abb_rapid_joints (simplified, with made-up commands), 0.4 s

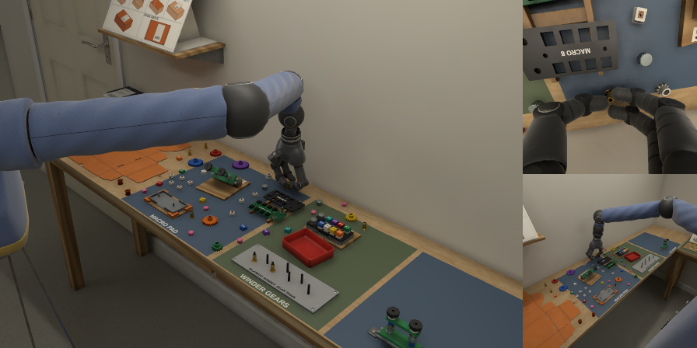R joints 93 15 -106 71 -67 7 47, 945 12 820, 10 14 -99, -18 98 12, 1, tips 0 -13 158, 15 11 160, -15 8 159. Torso joints 643. Base. Camera 224 -1320 1699, 37 79 -49, 91 -42 1
MoveAbsJ [93.3,15.0,-106.2,70.8,-66.6,7.2,47.4], v10, fine, tool0;
g_MoveTo 0.7;
Set_thumb [0.0,-13.4,158.3];
Set_index [15.2,11.4,160.1];
Set_middle [-15.2,8.1,158.9];
Set_torso [643.2];
Set_base [0.0,0.0,0.0];

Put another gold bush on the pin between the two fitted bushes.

MoveAbsJ [95.9,16.3,-106.9,75.9,-70.0,4.0,50.5], v100, fine, tool0;
g_MoveTo 0.0;
Set_thumb [0.0,-11.1,156.9];
Set_index [15.2,8.2,158.6];
Set_middle [-15.2,7.9,159.0];
Set_base [-0.1,0.1,0.0];
